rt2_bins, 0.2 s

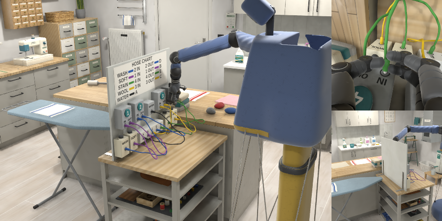R 889 -482 233, 20 -23 -95, -5 97 -25, 4, tips 0 -16 159, 15 8 162, -15 13 160. Base. Camera -577 1976 1134, 50 -80 -32, -85 -52 -2

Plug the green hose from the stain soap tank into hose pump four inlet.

0 130 128 128 128 128 128 255 128 128 128 128 128 128 128 128 128 128 128 128
